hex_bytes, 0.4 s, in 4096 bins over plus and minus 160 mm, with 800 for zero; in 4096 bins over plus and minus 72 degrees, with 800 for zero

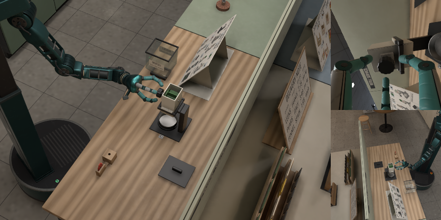R 30 1513 1184, 91 2 -42, 26 77 58, 71, tips 0 -44 153, 38 22 152, -38 22 152. Base. Camera 1733, 4 81 58, 100 -5 0

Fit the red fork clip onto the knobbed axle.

98D66A5F078F8938473A88007488018A685480275B854802800800800
